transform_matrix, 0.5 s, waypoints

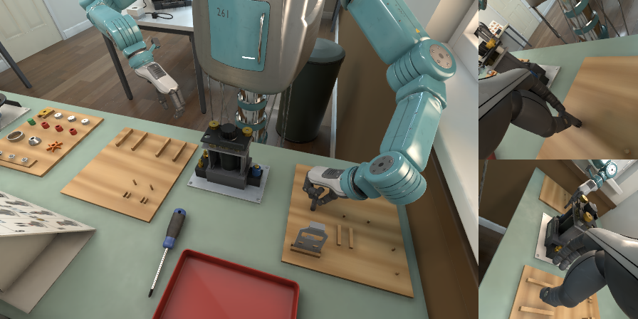R 373 -84 143, 0 0 -100, 16 99 0, 43, tips 14 18 124, 21 75 125, 4 75 125. L 403 388 63, 0 0 -100, 29 96 0, 1, tips 15 -37 124, 16 -61 125, 6 -44 69. Base. Camera 785 376 567, -59 -33 -74, -49 87 1
right matrix: -0.988 0.157 -0.003 0.373 0.157 0.988 -0.002 -0.084 0.002 -0.003 -1.000 0.143; gripper: 0.043; thumb: 0.014 0.018 0.124; index: 0.021 0.075 0.125; middle: 0.004 0.075 0.125
left matrix: -0.957 0.289 -0.002 0.403 0.289 0.957 0.002 0.388 0.003 0.001 -1.000 0.063; gripper: 0.001; thumb: 0.015 -0.037 0.124; index: 0.016 -0.061 0.125; middle: 0.006 -0.044 0.069
base: 0.000 0.000 0.000

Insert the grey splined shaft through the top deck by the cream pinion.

right thumb: 0.015 0.018 0.124
left matrix: -0.957 0.289 -0.002 0.410 0.289 0.957 0.002 0.380 0.003 0.001 -1.000 0.119; gripper: 0.000; thumb: 0.015 -0.042 0.123; index: 0.016 -0.056 0.124; middle: 0.006 -0.044 0.067
